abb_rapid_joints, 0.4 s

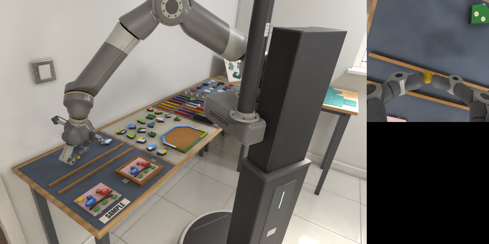R joints -78 54 -5 86 -24 34 124, 294 634 863, 24 13 -96, 69 -72 8, 11, tips 0 -19 158, 30 115 164, 0 15 160, -30 116 164. Torso joints 827. Base. Camera -552 644 1414, 78 -43 -45, -46 -88 4
MoveAbsJ [-77.9,54.5,-5.1,85.8,-24.0,34.4,124.3], vmax, fine, tool0;
g_MoveTo 11.3;
Set_thumb [0.0,-19.2,158.0];
Set_index [30.3,115.4,164.4];
Set_middle [0.0,15.4,160.2];
Set_ring [-30.3,115.9,164.2];
Set_torso [826.5];
Set_base [0.0,0.0,0.0];

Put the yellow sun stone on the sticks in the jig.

MoveAbsJ [-79.5,45.3,-4.2,105.4,-23.3,26.0,130.8], vmax, fine, tool0;
g_MoveTo 7.7;
Set_thumb [0.0,-17.9,157.4];
Set_index [30.3,115.3,164.5];
Set_middle [0.0,14.2,159.3];
Set_ring [-30.3,116.1,163.8];
